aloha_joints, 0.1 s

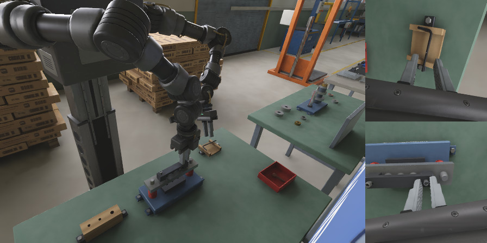R joints 99 -18 -139 79 -40 16 -170, 496 41 133, 0 0 -100, -1 100 0, 16. L joints 65 62 -120 117 -9 -35 -172, 426 318 62, 45 -25 -86, -84 22 -50, 30. Torso joints 883. Base. Camera 828 -402 670, -52 65 -55, 75 66 6
[1.142, 1.082, -2.091, 2.034, -0.150, -0.603, -3.004, 0.27, 1.720, -0.306, -2.424, 1.387, -0.694, 0.283, -2.964, 0.14, 0.883, 0.000, 0.000, 0.000]

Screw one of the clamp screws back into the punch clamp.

[1.138, 1.080, -2.091, 2.031, -0.146, -0.603, -3.006, 0.27, 1.625, -0.237, -2.241, 1.343, -0.907, 0.191, -2.522, 0.00, 0.885, 0.000, 0.000, 0.001]
